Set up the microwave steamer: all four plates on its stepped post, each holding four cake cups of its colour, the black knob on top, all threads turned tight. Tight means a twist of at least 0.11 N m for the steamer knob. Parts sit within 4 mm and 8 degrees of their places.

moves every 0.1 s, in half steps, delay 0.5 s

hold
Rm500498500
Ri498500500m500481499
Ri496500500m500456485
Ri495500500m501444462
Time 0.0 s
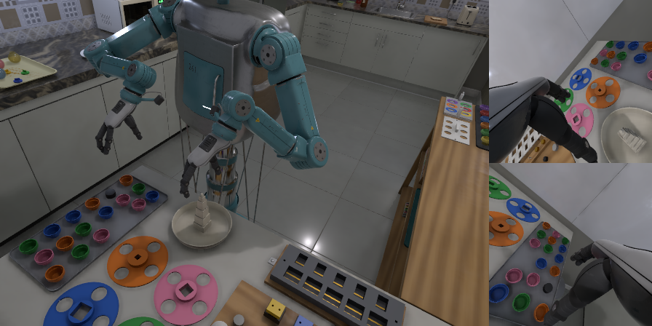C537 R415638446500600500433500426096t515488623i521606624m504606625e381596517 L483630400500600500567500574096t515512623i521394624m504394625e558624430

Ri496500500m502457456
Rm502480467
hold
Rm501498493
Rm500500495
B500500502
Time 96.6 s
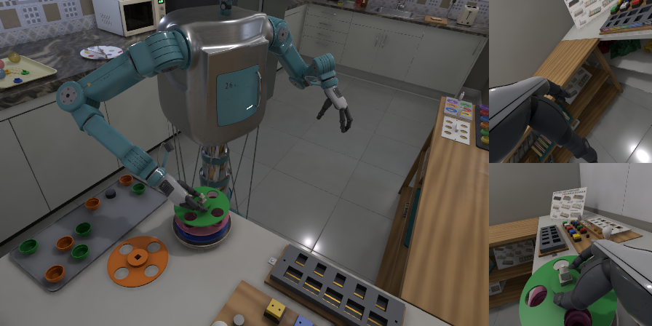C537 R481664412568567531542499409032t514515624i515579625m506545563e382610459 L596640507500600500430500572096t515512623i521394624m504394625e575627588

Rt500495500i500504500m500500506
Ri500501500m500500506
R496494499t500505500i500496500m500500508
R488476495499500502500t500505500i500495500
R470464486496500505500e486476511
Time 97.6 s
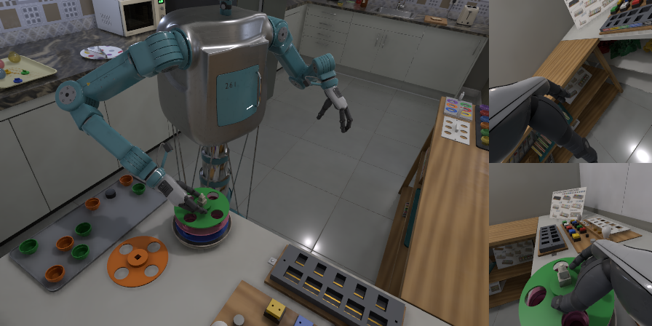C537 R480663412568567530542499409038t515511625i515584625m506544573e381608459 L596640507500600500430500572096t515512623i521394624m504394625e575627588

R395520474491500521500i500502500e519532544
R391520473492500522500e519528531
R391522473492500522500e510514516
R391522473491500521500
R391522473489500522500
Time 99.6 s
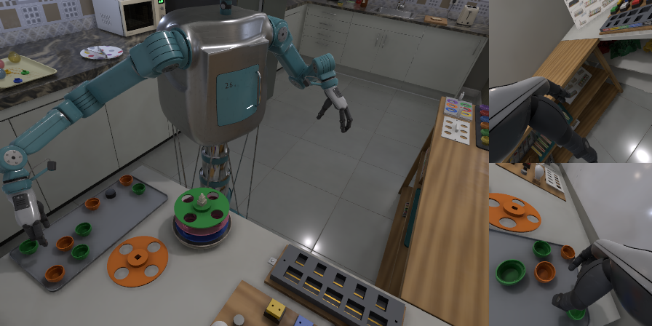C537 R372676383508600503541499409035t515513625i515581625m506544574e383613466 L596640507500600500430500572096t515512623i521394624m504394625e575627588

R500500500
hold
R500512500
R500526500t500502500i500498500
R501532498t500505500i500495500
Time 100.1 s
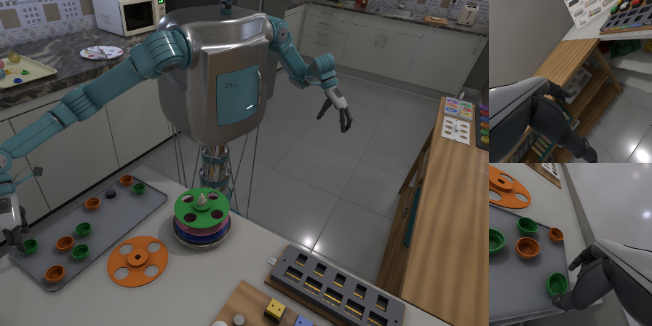C537 R361678380500600500540500408035t515513625i515581625m506544574e383613460 L596640507500600500430500572096t515512623i521394624m504394625e575627588

R501530498
R501520498t500505500i500495500
Rt500504500i500495500
R500500500t500504500
Rt500503499i501496499m500500499
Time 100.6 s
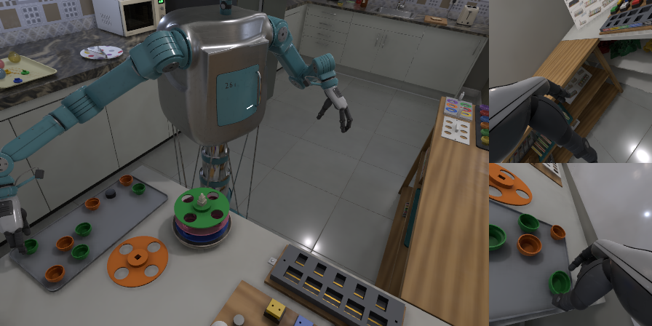C537 R361682380500600500540500408034t515513625i515580625m506544574e384614459 L596640507500600500430500572096t515512623i521394624m504394625e575627588

Rt500507499i501492499m500500497
R500492500t500511498i501489498
R500470500502498501500m500500497
R515454504502496501500t501512498i501489498m500500497
R549454509500492500500m500500497
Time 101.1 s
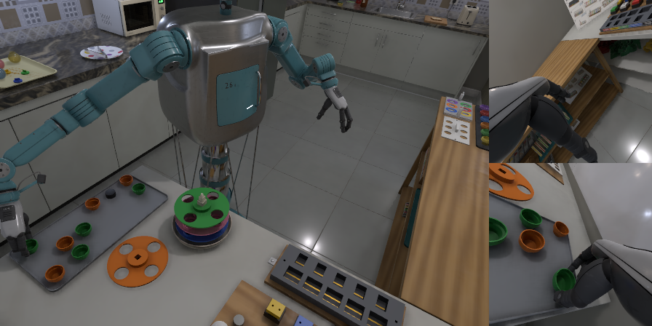C537 R362685380500600500540500408026t515518625i515575626m506544574e386615457 L596640507500600500430500572096t515512623i521394624m504394625e575627588

R581464515498488499500m500500497e486492558
R601472518501486498500m500500497
R607478521501486498500
R610480520500486497500m500500497
R610478520500486497500
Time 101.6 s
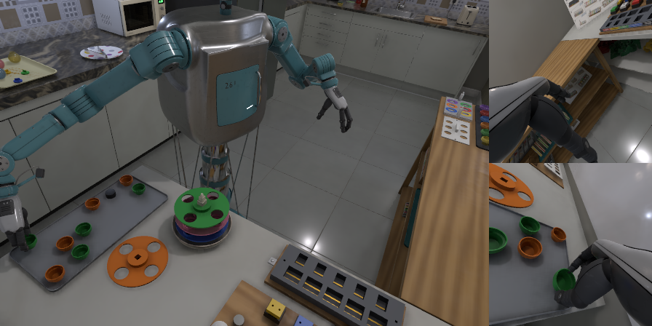C537 R364679381499600500542501409024t515519624i515573625m506544570e384613460 L596640507500600500430500572096t515512623i521394624m504394625e575627588

R610478520501484498500m500500497e512518523
R610478520500486500500e517526517
R611478519500486500500e514520509
R608476519501486498500m500501499
R608478519501486498500
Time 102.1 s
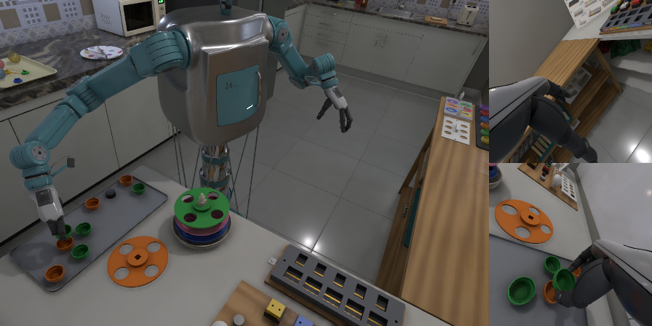C537 R390672385500600500552500415024t515519624i515573625m506544566e382612474 L596640507500600500430500572096t515512623i521394624m504394625e575627588

R610478520500486497500
R610478520500486497500
R610478520501486498500
R608478519500484500500
R608478519500486500500
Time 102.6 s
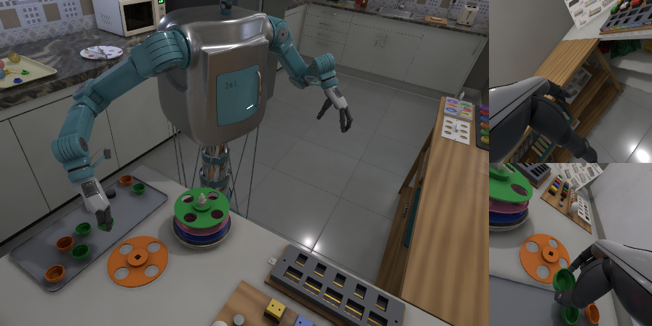C537 R419666391499600500562501422024t515519624i515573625m506544563e384616477 L596640507500600500430500572096t515512623i521394624m504394625e575627588

R610476520501486498500
R606476519501486498500
R597480517500484500500
R581490515500486500500
R556508510501490498500
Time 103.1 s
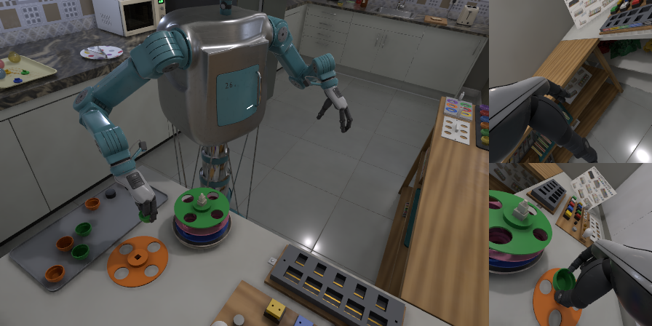C537 R447660396499600500572500431025t515519624i515573625m506545563e387619470 L596640507500600500430500572096t515512623i521394624m504394625e575627588

R532518505
R512514502
R502504501498500499500
Rt502512498
R500500500
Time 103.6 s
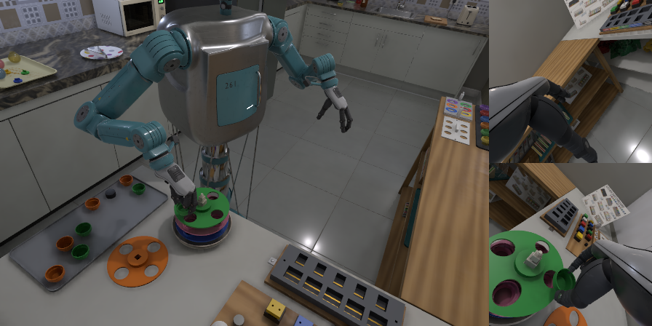C537 R472656400499600500580501440025t515519624i515573625m506545563e394623454 L596640507500600500430500572096t515512623i521394624m504394625e575627588

Rt502510498i501490498
R500510500t500504500i500496500
R500522500t499500500i500501500
R498530499t499499500
R498530499t499498500i500502500
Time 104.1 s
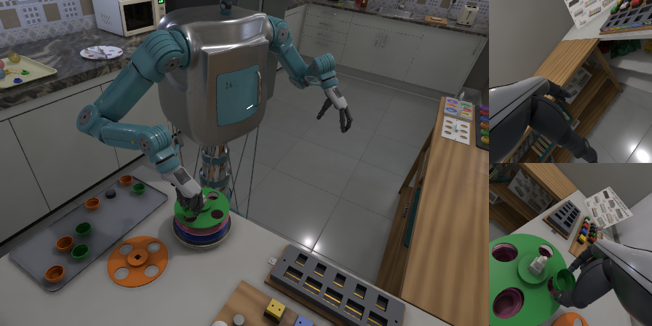C537 R474658401500600500580500441025t515519624i515573625m506545563e396625453 L596640507500600500430500572096t515512623i521394624m504394625e575627588

R498520499t500498500i500502500
Rt500495500i500505500m500500501
Ri500505500m500499505
Rm500498507
Rm500498508
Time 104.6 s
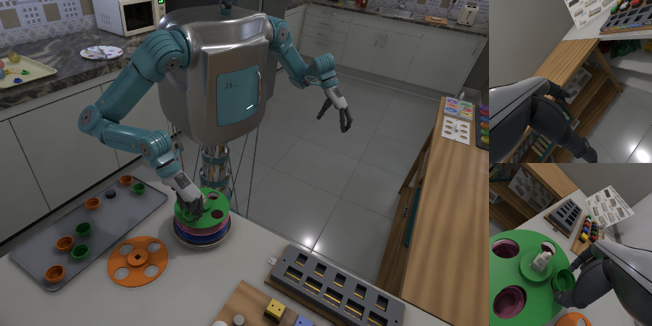C537 R474663400500600500580500441027t515518624i515575625m506545563e396626454 L596640507500600500430500572096t515512623i521394624m504394625e575627588

R500490500500498500500m500500506
R500468500m500501504
R487460500503494500500m500501503e488484490
R453478498507486498500e468470507
R420504497508478496500e453458526
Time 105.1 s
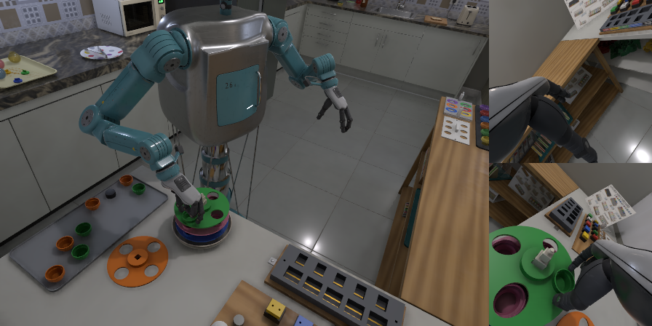C537 R474664400500600500580500441034t515513624i515580625m506543568e396626455 L596640507500600500430500572096t515512623i521394624m504394625e575627588

R399520495508474496500e451454535
R391526494510474498500e462462534
R390528495510474498500
R390530495510474498500
R390530495510474498500
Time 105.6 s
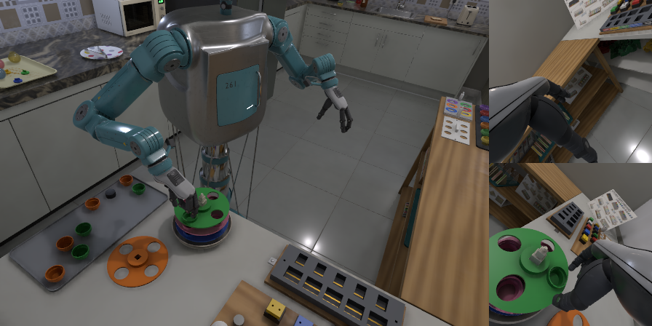C537 R468659400501600503585501447034t515513624i515581625m506544574e393622454 L596640507500600500430500572096t515512623i521394624m504394625e575627588

R391528494510474498500
R393528495508474499500
R392528497510474500500
R390530495510472500500
R391528494510474498500
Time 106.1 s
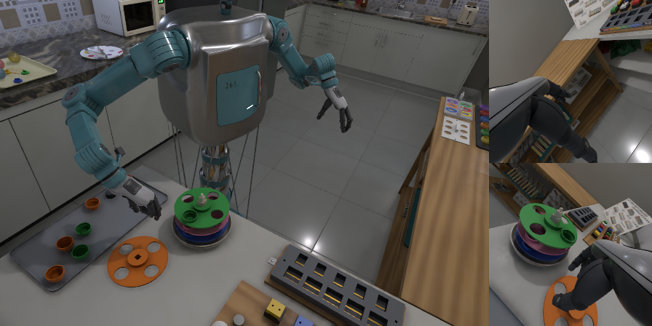C537 R440666399502599512595502468035t515513624i515581625m506544574e384613462 L596640507500600500430500572096t515512623i521394624m504394625e575627588

R399528495508474499500
R410526496507478501500
R430520497506482502500
R453512498506488502500
R477506499
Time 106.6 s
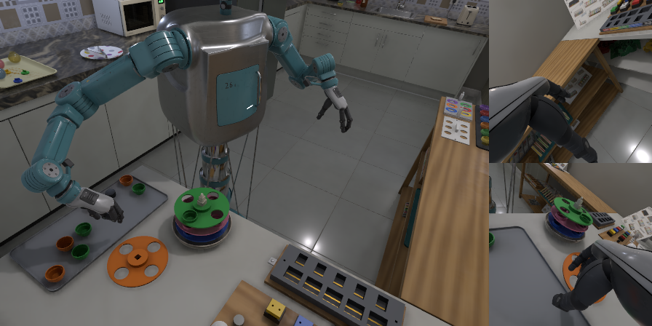C537 R411673398501598520600501491035t515513624i515581625m506544574e383610456 L596640507500600500430500572096t515512623i521394624m504394625e575627588

hold
hold
hold
R500514500
R500530500t500503500i500497500
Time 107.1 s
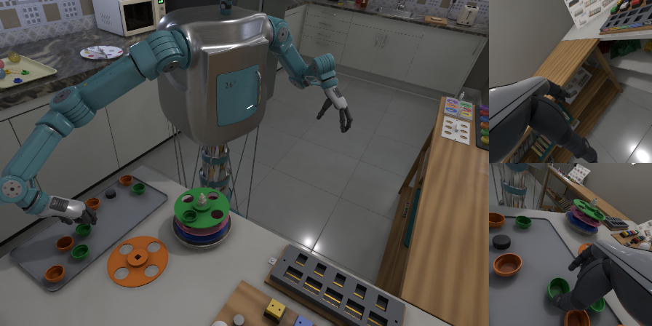C537 R393678398499597526600499506035t515513624i515581625m506544574e386607443 L596640507500600500430500572096t515512623i521394624m504394625e575627588

R501536498t500505500i500495500
R500532500i500495500
R500518500t500504500i500495500
Rt500504500i500496500
Rt500504500
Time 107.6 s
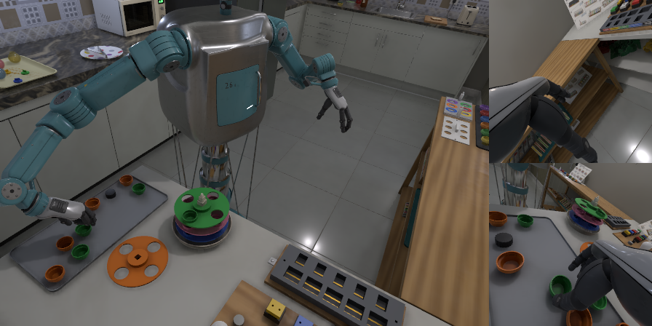C537 R393680398499596526600500506034t515513624i515581625m506544574e387608442 L596640507500600500430500572096t515512623i521394624m504394625e575627588

Rt500502500i500497500
Rt500505499i501493499m500500498
R500488500t501509498i502488498m500500497
R500464500t501510498m500500497
R519452508t501512498i501488498m500500497
R554454526m500500497
R581460543m500500497e466492573
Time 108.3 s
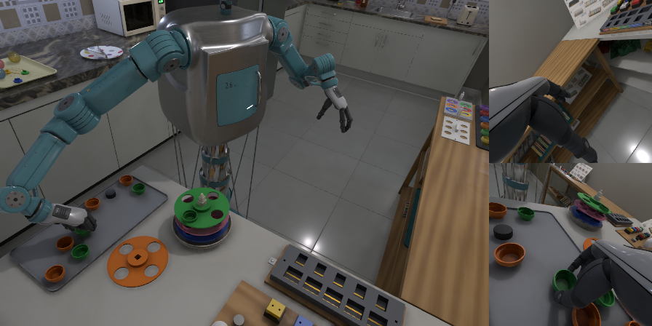C537 R393685398498597526600500506026t515518625i515574626m506544574e390610440 L596640507500600500430500572096t515512623i521394624m504394625e575627588

R595462552m500500497
R599466553
R600468551t501511499i501490498m500500497
R600470548t501510499m500500497
R601470547i501491498m500500497
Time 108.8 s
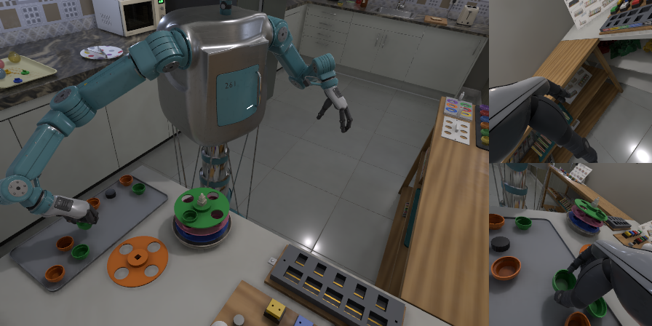C537 R397677400498597526600500506024t515519624i515572626m506544570e385608447 L596640507500600500430500572096t515512623i521394624m504394625e575627588

R604468541t500509499m500501497
R606468535t500508499i501493499e504502493
R609468527m500501499
R610468520i501492499
R611470513t501509499
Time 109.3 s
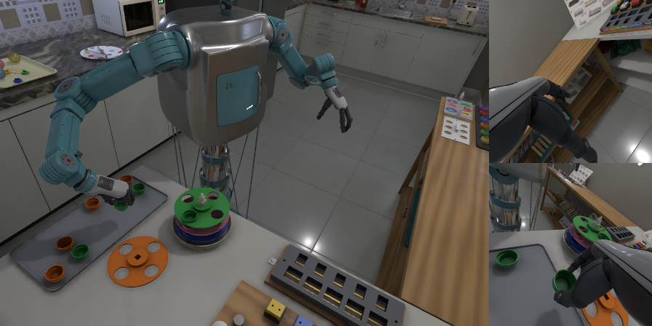C537 R422668413497597526600501506024t515519624i515572626m507544566e380608461 L596640507500600500430500572096t515512623i521394624m504394625e575627588

R612470509
R613468507t500508499i500493499
R613468507t500507499
R609480506t500506499i500494499m500500501
R600500504498500499500t500505499m500499502
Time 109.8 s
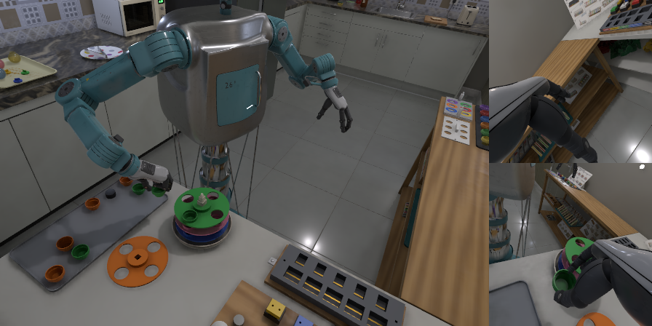C537 R450660422498597526600501506025t515519625i515573626m507545563e382609458 L596640507500600500430500572096t515512623i521394624m504394625e575627588

R576522502t500504499i501495499m500499503
R542536499m500499503
R516534500t500507499i501494499
R504520498t500511498i501490498m500501500
Rt501513498i502489498m500501498
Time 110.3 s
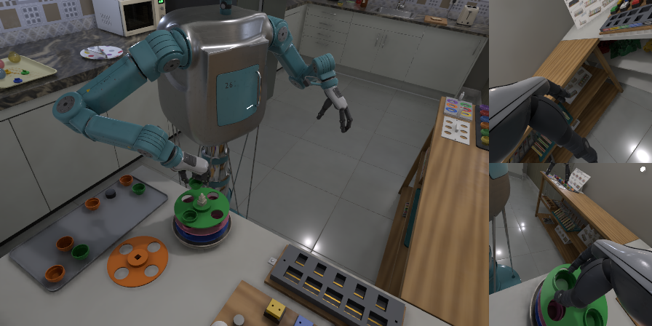C537 R478652424498596526600501507025t515519625i515573626m507545563e391609437 L596640507500600500430500572096t515512623i521394624m504394625e575627588

Ri501489498
Rm500500498
R498502499t501509499i501491499
R498512499t500503500i501497500m500500501
R500524497t500499500i501500500m500500501
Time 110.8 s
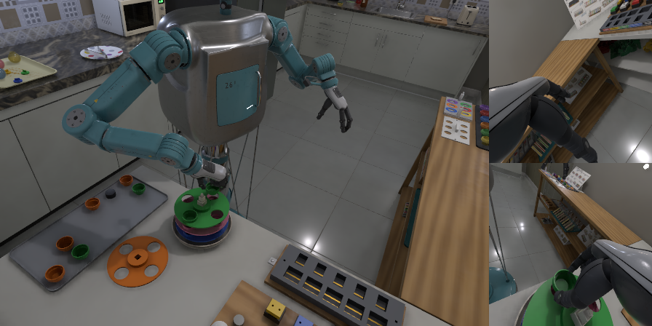C537 R489658425498597526600500507025t515518624i515572625m506544566e399614431 L596640507500600500430500572096t515512623i521394624m504394625e575627588

R501528498t500498500i500501500
R501526498t500498500i500502500
R500516500t500498500i500502500
Rt500495500i500507500m500500502
Rt500496500i500506500m500499505
